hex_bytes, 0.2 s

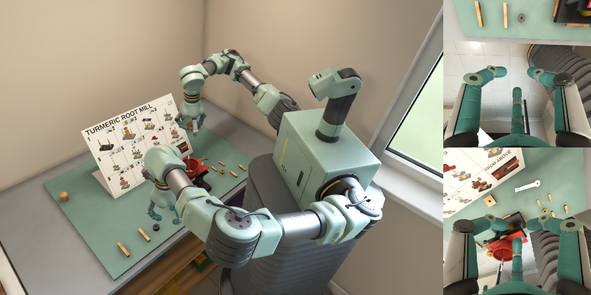R -72 749 934, 0 100 0, 97 0 -23, 34, tips 0 -25 132, 22 13 132, -21 12 132. L -113 764 533, 0 100 0, 21 0 98, 41, tips 0 28 147, 25 -14 147, -25 -14 147. Base. Camera 986, 4 67 75, 100 -6 0

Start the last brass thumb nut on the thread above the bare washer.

8008008008008008009ED80074C88D89B86188E75985588B800800800800800800B55800800800800800800800800800800800800
